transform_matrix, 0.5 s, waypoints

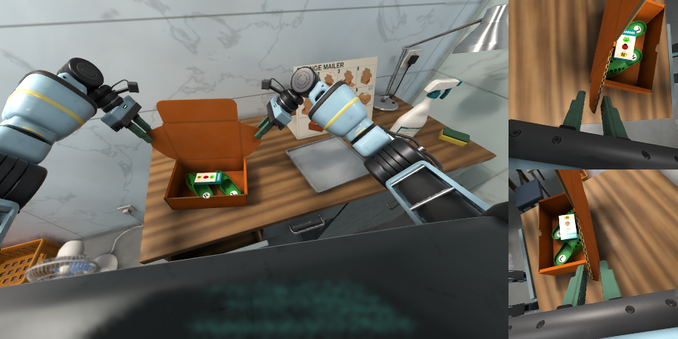R 580 -92 202, 1 64 -77, 100 -8 -5, 21. L 610 278 204, -7 -43 -90, -100 8 4, 25. Base. Head -8 50. Camera 105 -11 574, 64 -9 -77, -14 -99 0
right matrix: 0.088 0.996 0.013 0.580 0.765 -0.076 0.640 -0.092 0.638 -0.046 -0.768 0.202; gripper: 0.021
left matrix: -0.053 -0.996 -0.072 0.610 -0.900 0.079 -0.428 0.278 0.432 0.042 -0.901 0.204; gripper: 0.025
base: 0.000 0.000 0.000
head: -0.139 0.872

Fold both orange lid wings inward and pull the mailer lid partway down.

right matrix: 0.101 0.995 0.025 0.579 0.763 -0.094 0.639 -0.092 0.638 -0.046 -0.769 0.202; gripper: 0.000
left matrix: -0.037 -0.997 -0.064 0.609 -0.901 0.061 -0.430 0.279 0.432 0.042 -0.901 0.204; gripper: 0.000
